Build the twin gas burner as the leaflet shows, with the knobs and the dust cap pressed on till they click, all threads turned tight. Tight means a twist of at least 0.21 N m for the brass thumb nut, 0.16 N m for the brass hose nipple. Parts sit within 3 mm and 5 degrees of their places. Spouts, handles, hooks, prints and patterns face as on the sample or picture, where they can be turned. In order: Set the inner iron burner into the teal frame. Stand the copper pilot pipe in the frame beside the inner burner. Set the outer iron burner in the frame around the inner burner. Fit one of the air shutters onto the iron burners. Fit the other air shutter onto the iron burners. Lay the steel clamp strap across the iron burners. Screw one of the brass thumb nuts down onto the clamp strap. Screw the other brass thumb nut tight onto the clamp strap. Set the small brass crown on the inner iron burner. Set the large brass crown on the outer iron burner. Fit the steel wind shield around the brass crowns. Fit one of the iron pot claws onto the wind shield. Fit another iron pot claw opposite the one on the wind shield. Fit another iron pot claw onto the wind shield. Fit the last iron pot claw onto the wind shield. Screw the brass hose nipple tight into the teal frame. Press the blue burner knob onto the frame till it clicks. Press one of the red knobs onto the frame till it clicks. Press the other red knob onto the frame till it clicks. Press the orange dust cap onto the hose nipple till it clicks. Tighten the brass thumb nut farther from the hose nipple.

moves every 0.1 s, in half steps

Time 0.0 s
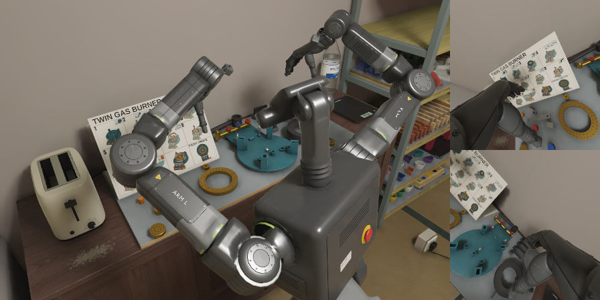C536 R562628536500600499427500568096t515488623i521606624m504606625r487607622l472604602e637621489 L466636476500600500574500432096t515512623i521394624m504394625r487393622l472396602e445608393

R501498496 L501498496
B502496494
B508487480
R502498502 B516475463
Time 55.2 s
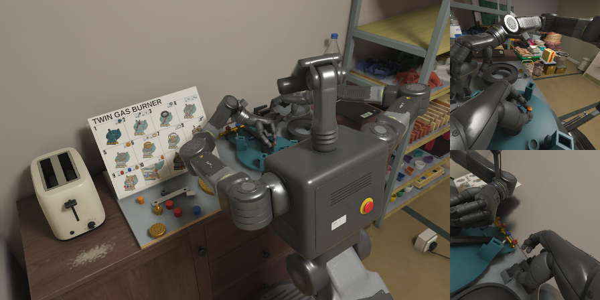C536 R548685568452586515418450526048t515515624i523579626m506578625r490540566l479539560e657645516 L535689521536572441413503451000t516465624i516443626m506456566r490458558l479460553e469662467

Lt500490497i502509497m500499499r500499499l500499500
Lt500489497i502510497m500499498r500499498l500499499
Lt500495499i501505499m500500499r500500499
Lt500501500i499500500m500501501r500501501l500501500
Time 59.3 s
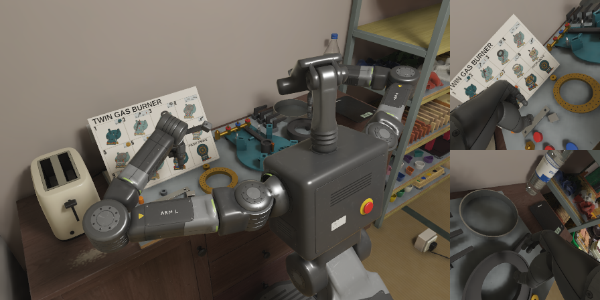C536 R584685569488598484558520579048t515515624i523579626m506578625r490540566l479539560e646633523 L453669470500600500529500404010t515471624i515435625m507457574r490460566l479461559e428640376

hold
hold
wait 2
L502500498
hold
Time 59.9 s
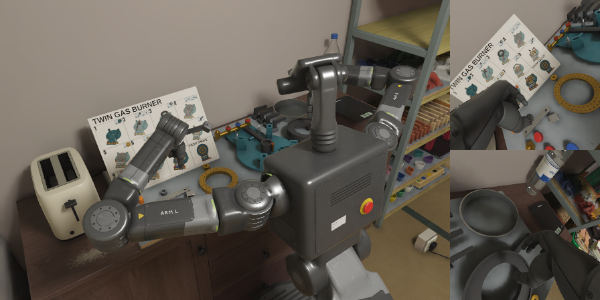C536 R584685569488598483558520579048t515515624i523579626m506578625r490540566l479539560e646633523 L454669470500600500529500404010t515471624i515435625m507457574r490460566l479461559e428640376

R502498498
hold
hold
R500514498
R500532498
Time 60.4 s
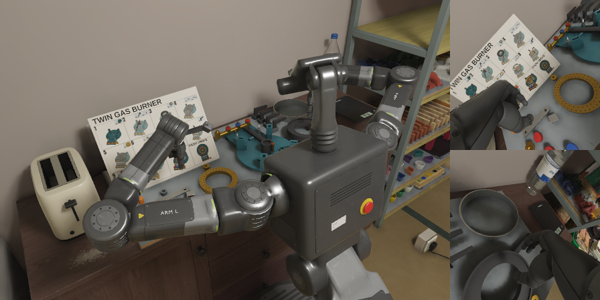C536 R584686569488598484558520579048t515515624i523579626m506578625r490540566l479539560e647633523 L454669470500600500529500404010t515471624i515435625m507457574r490460566l479461559e428640377

R502542498
R502542500t500504500i500496500m500497500
R502538500t500506500i500494500m500495500
R500532498t500506500i500494500m500495500
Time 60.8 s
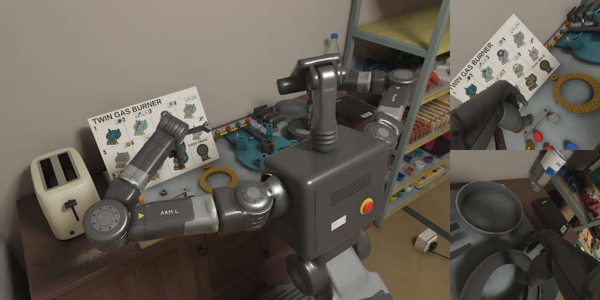C536 R584695570488598483558521579042t515518624i523575626m506575625r490540566l479539560e647636523 L454669470500600500529500404010t515471624i515435625m507457574r490460566l479461559e428640377

R500518498t500505500i500493500m500495500
Rt500504500i500493500m500495500
R500500498t500504500i500493500m500495500
Rt500504500i500498499m500495500
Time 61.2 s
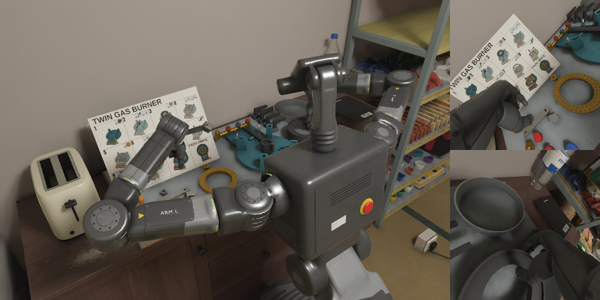C536 R584697570488598484558520579029t515524625i524568626m506569625r490540566l479539560e647637524 L454669470500600500529500404010t515471624i515435625m507457574r490460566l479461559e428640377

Rt500505500i500499499m500495500
Rt500499500m500495500
Rt501515496i499490498m500494497r500500499l500500499
Rt503530489i498483495m499487494r500500497l500500497
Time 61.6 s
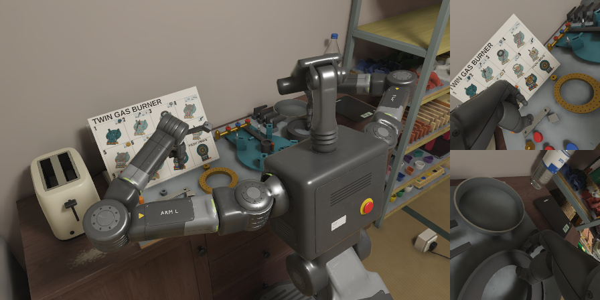C536 R584698570488598483558520579025t515525624i524566625m506565625r490540566l479539559e646637524 L454669470500600500529500404010t515471624i515435625m507457574r490460566l479461559e428640377

Rt505542481i497478492m499482491
R500496498r500500497l501501497
R500486498m499482491r500500497
R502476498r500500497l501501498e502488498
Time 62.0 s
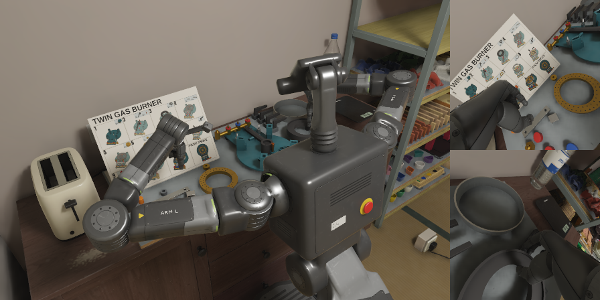C536 R584697569488598483558520579023t515527624i523566625m505565625r490540561l479540555e646637524 L454669470500600500529500404010t515471624i515435625m507457574r490460566l479461559e428640376

R500464498i498478492r500500497l500500498
R500454498
R498454498m500482492r500501497l500500498
R500452498
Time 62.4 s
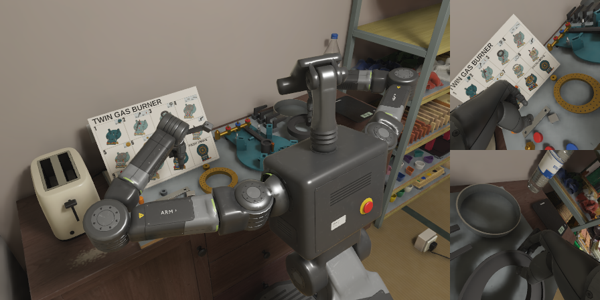C536 R584691569489598484558519579024t516526625i525565625m505565624r490541558l479540553e647634523 L454669470500600500529500404010t515471624i515435625m507457574r490460566l479461559e428640376

R500466500
Rt504541481m500483493r500501498l500501499
R500490498
hold
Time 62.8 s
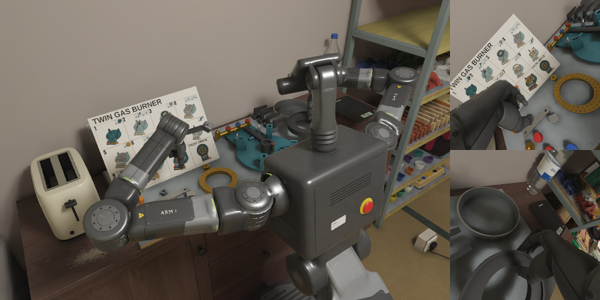C536 R584689570489598484558519579024t515526625i525565625m506565624r490542556l478541552e647634523 L454669470500600500529500404010t515471624i515435625m507457574r490460566l479461559e428640376

R501490496497500504500r499501499l500501499
R499490496495500503500
hold
R500490498
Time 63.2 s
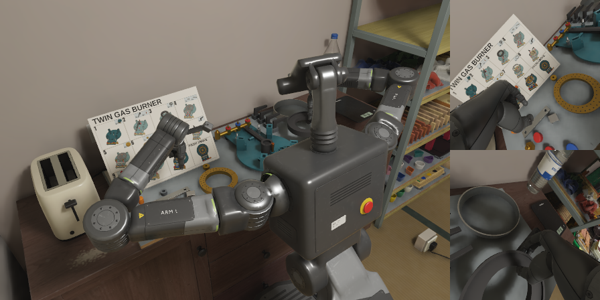C536 R584689569488598484558520579024t515526625i525565625m506565624r490543556l478542551e647634523 L454669470500600500529500404010t515471624i515435625m507457574r490460566l479461559e428640376

R500478498
R500460498497500504500
R489434494497494504500
R474412485498486502500e486468502
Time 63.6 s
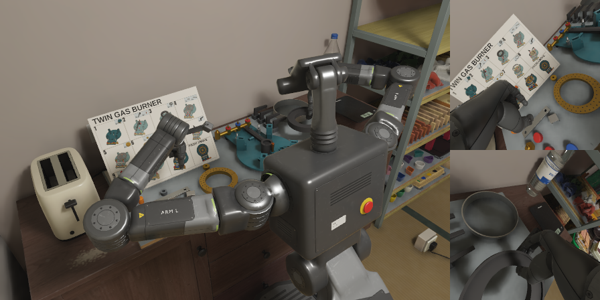C536 R583681569488598483556521580024t515526625i525565625m506565624r490543556l478542551e647632523 L454669470500600500529500404010t515471624i515435625m507457574r490460566l479461559e428640376

R455410478500476500500e477462506 Le498494502
R444430472500468500500e470466509
R436456469498462500500e468472511
R434476468498462500500
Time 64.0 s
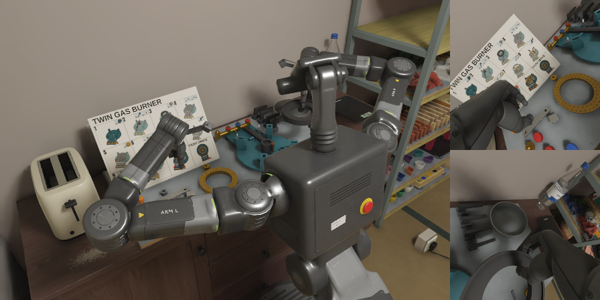C536 R571670564494598482536519591024t515526625i525565625m506565624r490543556l478542551e641626524 L454669470500600500529500404010t515471624i515435625m507457574r490460566l479461559e428639376

R434486468498462500500 L500498498
R434490468498462502500
R435490466496462501500
R435490466496462499500
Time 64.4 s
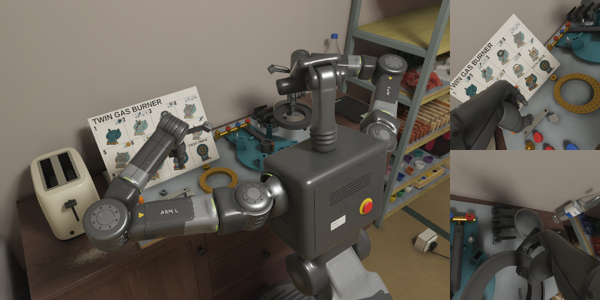C536 R558670557500598481510519598024t515526625i525565625m506565624r490543556l478542551e635624527 L454669470500600500529500404010t515471624i515435625m507457574r490460566l479461559e428639376

R434490468496462499500t506542480e459482511
R434492468494462501500
R436490469494462501500
R436490469494462501500
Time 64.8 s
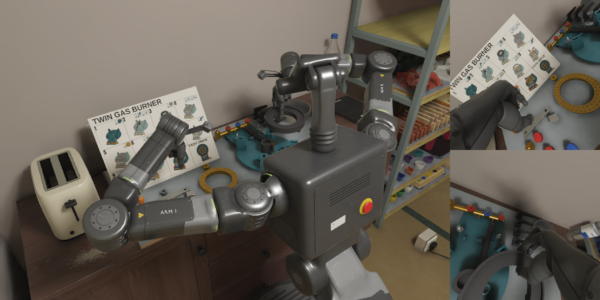C536 R544670551505598480483521596024t515526625i525565625m506565624r490543556l478542551e627621529 L454669470500600500529500404010t515471624i515435625m507457574r490460566l479461559e428639376

R434490468494462499500
R434490468492462499500
R434490468492462501500e450494509
R436492469490462500500e450494507
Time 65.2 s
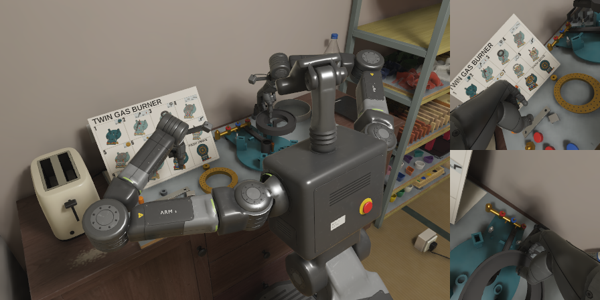C536 R531670544511597479457524587024t515526625i525565625m506565624r490543556l478542551e617621532 L453669470500600500529500404010t515471624i515435625m507457574r490460566l479461559e428639376

R438504469490462500500e444500508
R442524472492466501500
R455540478492474499500
R476544488494486499500
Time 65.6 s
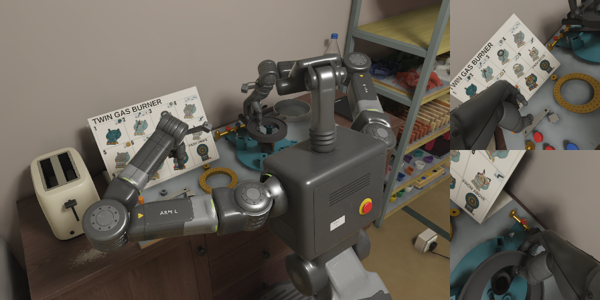C536 R520677539517596478440528575024t515526625i525565625m506565624r490543556l478542551e608623534 L453669470500600500529500404010t515471624i515435625m507457574r490460566l479461559e428639376

R493532495496494499500
hold
R504494499
hold
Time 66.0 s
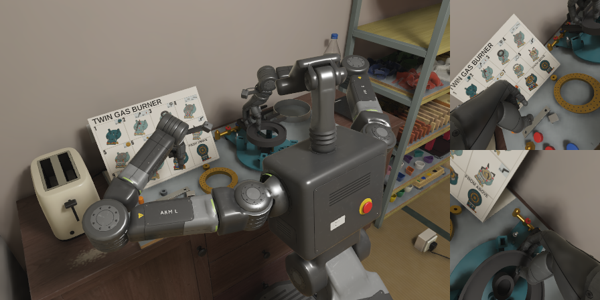C536 R520681539516596478438527574024t515526625i525565625m506565624r490543556l478542551e607626534 L454669470500600500529500404010t515471624i515435625m507457574r490460566l479461559e428639376

hold
R500490498499500496500
hold
R502498498
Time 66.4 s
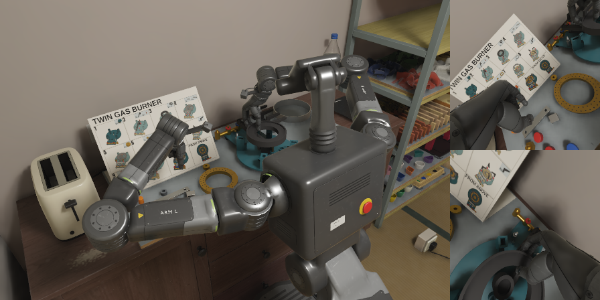C536 R519681539517596478438527574024t515526625i525565625m506565624r490543556l478542551e606625534 L453669470500600500529500404010t515471624i515435625m507457574r490460566l479461559e428639376

R504510499497500495500
R506520499497498493500
R502520498
R502520498
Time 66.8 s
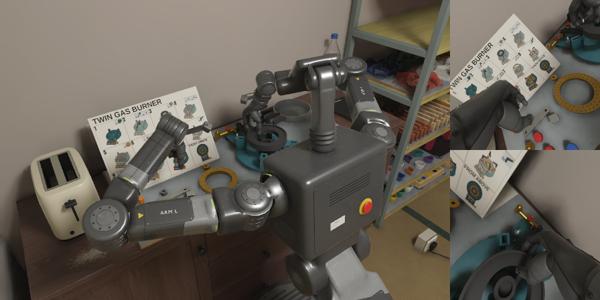C536 R520686539519596478438529573024t515526625i525565625m506565624r490543556l478542551e606627535 L453669470500600500529500404010t515471624i515435625m507457574r490460566l479461559e428639376

R502520498e496504501
R502518498
R500516500
R502512498
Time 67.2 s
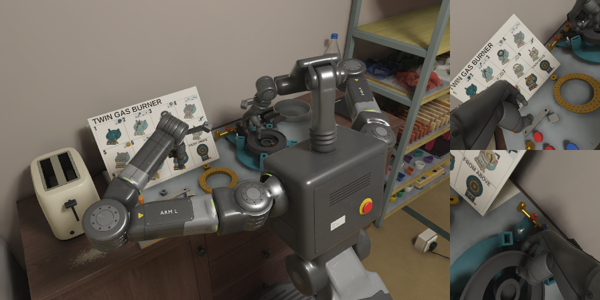C536 R520691539518596479438528573024t514526625i525564625m506565624r490543556l478542551e605629535 L453669470500600500529500404010t515471624i515435625m507457574r490460566l479461559e428639376

hold
hold
hold
R506498503499502496500
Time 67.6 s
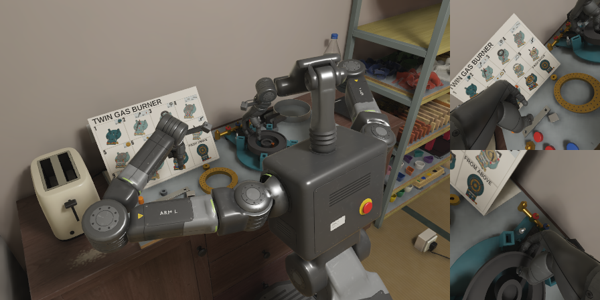C536 R519692538518596479438528573024t514526625i525564625m506565625r490543556l478542551e605630535 L453669470500600500529500404010t515471624i515435625m507457574r490460566l479461559e428639376

hold
Rt508542480
R508500501500502498500t506533487i496484495m499487495
Rt502512498i498495499m500495499
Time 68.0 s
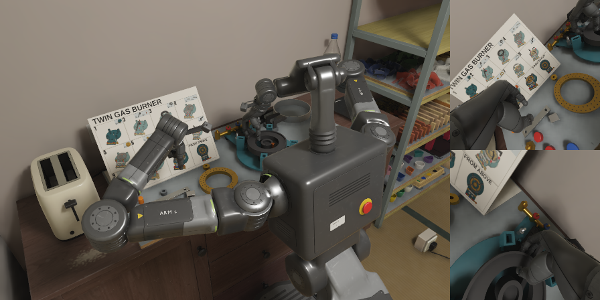C536 R519693538518596480438527573024t514526625i525564625m506566625r490543556l478542551e605630536 L453669470500600500529500404010t515471624i515435625m507457574r490460566l479461559e428639376

R508498503500504498500t500499500i500501500m500501500
Rt500499500m500501500
Rt499499500i501502500m500501500
Rt499499500i500502500m500502500
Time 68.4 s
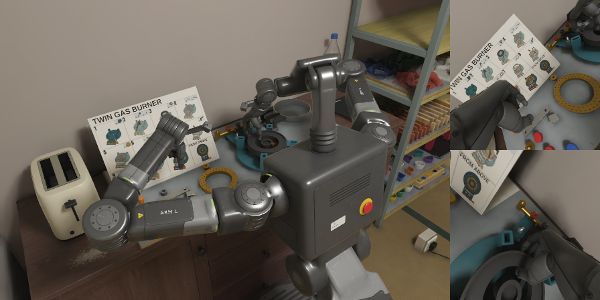C536 R520692539519596479439528574029t514523625i525566625m507568625r490543556l478542551e605630535 L454669470500600500529500404010t515471624i515435625m507457574r490460566l479461559e428639376

R504498499t500495499i500506500m500505500r500499502l500499501
R502486498t501493499i500512500m499510500l500500503
R502472498t501495499i499513500m500507500r500498505l500499504
R502464498500498500500t501499500i498506500m500502500r500499504l501498506
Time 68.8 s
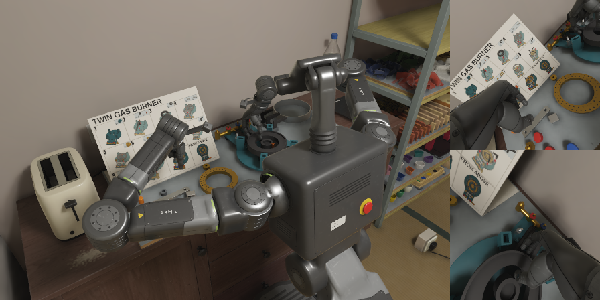C536 R520689539519596479439528574046t515517624i525579625m506577625r490541560l478541554e605629535 L453669470500600500529500404010t515471624i515435625m507457574r490460566l479461559e428639376

R502466498i499498500
R502478498r500500502l501500502
R502490500r500500502l500500502
Rr500500502
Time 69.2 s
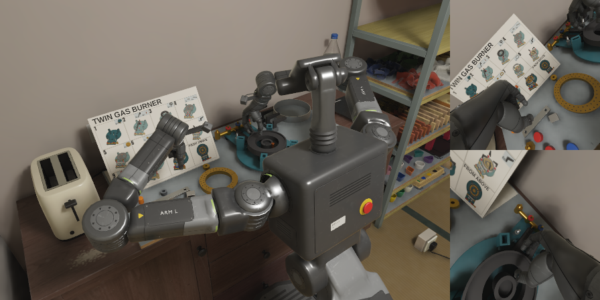C536 R520685539519596479439528574043t515518624i524576625m506575625r490541563l478540558e606627535 L453669470500600500529500404010t515471624i515435625m507457574r490460566l479461559e428639376

Rr500500502
Rr500500502l501499501
Rr500500502
hold
R506498499r500500501
hold
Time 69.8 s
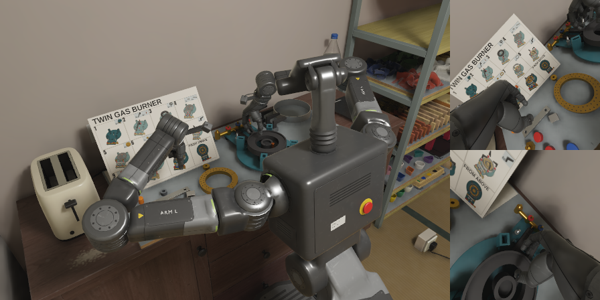C536 R520686539519596479439528574043t515518624i524575625m506575625r490540566l479539560e606627535 L453669470500600500529500404010t515471624i515435625m507457574r490460566l479461559e428639376

hold
hold
R504480499500498500500
R513462498500494502500t500506500i499498500m500498500l500500499
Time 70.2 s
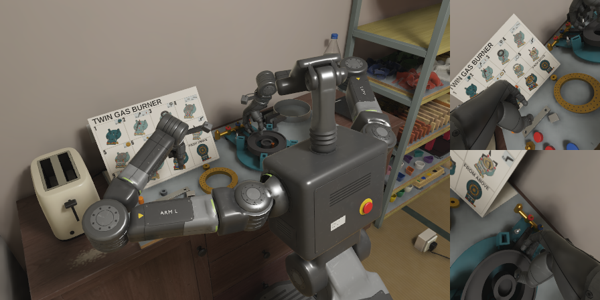C536 R521685539519596479438528573043t515518624i524575625m506575625r490540566l479539560e606627535 L453669470500600500529500404010t515471624i515435625m507457574r490460566l479461559e428639376

R544456491498476510500t500501500i500499500m500499500e565492491
R580464486497456516500
R602478483499442518500
R611492483499438518500l501500500
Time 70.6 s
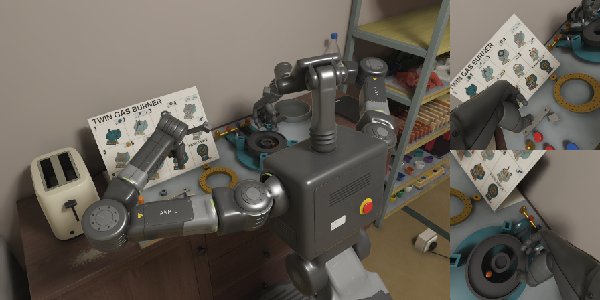C536 R534678537516597483419522554040t515519624i524574625m506574625r490540566l478539559e626629532 L454669470500600501529500404010t515471624i515435625m507457574r490460566l479461559e428639376

R609498482499436518500
R609498482501434518500
R609498480501432516500
R611498481502432513500
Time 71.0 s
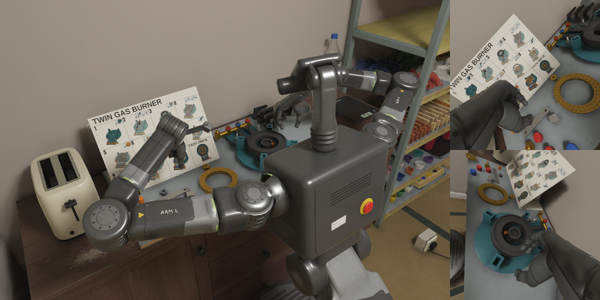C536 R556678534509599490401510511040t515519624i524574625m506574625r490540566l479539559e651639521 L454669470500600500529500404010t515471624i515435625m507457574r490460566l479461559e428639376

R611498481504434513500
R611500481504434513500
R611504481504432511500
R604514484507434507500
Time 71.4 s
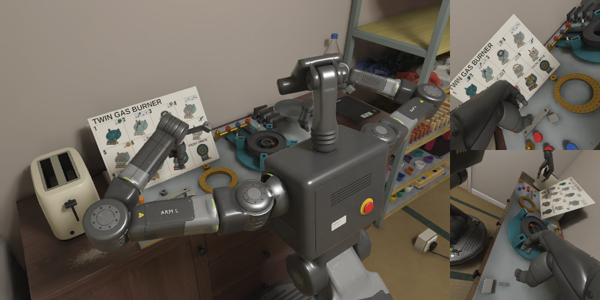C536 R579678530503600496406501465040t515519624i524574625m506574625r490540566l479539559e665645508 L454669470500600500529500404010t515471624i515435625m507457574r490460566l479461559e428639376

R588540487505444505500
R565564489504458503500
R538568492502476502500
R515552497
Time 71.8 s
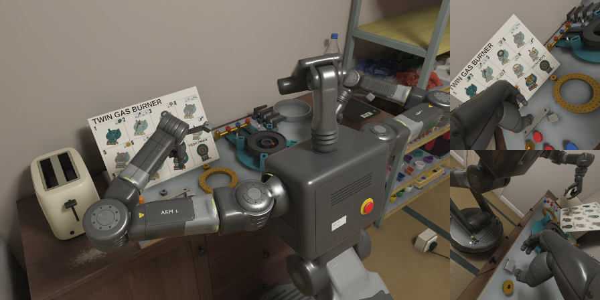C536 R593689528499600500421500439040t515519624i524574625m506574625r490540566l479539559e671647500 L454669470500600500529500404010t515471624i515435625m507457574r490460566l479461559e428639376

R502528500
hold
R498500500500500498500
hold
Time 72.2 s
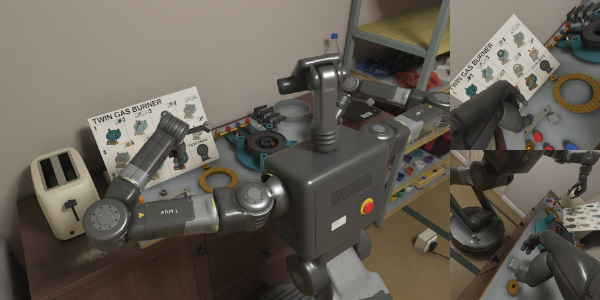C536 R593693528500600500422500438040t515519624i524574625m506574625r490540566l479539559e671647500 L454669470500600500529500404010t515471624i515435625m507457574r490460566l479461559e428639376

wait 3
R498498500
hold
R498498500
hold
hold
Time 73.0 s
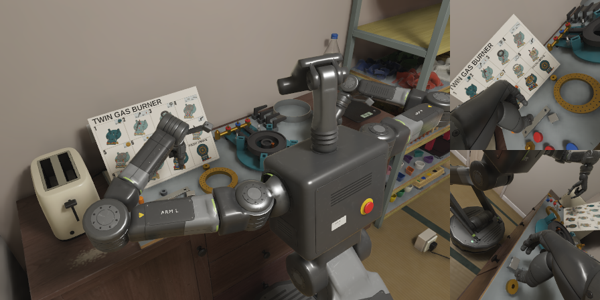C536 R593693528500600500422500438040t515519624i524574625m506574625r490540566l479539559e671647501 L454669470500600500529500404010t515471624i515435625m507457574r490460566l479461559e428639376

R500510500
R500524500
R500532500
R500532500t500503500i500498500m500497500
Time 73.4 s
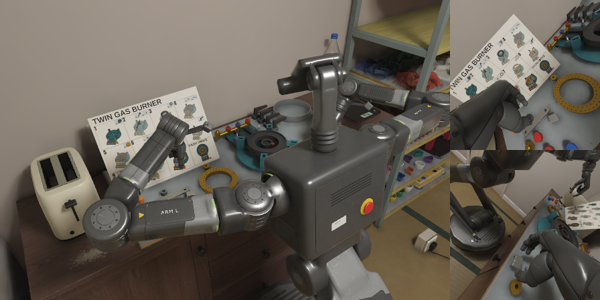C536 R593698528500600500422500438040t515519624i524574625m506574625r490540566l479539559e670647501 L454669470500600500529500404010t515471624i515435625m507457574r490460566l479461559e428639376

R500530498t500505500i500496500m500495500
R500526498t500505500i500496500
R500516498t500504500i500496500m500495500
Rt500504500i500496500m500495500
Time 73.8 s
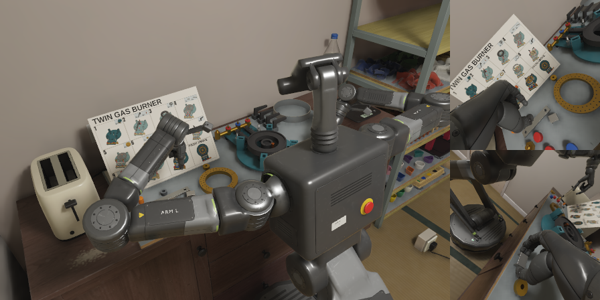C536 R593702528500600500422500438029t515524624i524569625m506568625r490540566l479539559e670647501 L454669470500600500529500404010t515471624i515435625m507457574r490460566l479461559e428639376

Rt500504500i500496500
Rt500503499i499500500m500499499
Rt500508498i499498500m500497499r500500498l500501498
R500496500t501513497i499495499m500495498r500500497l500500497
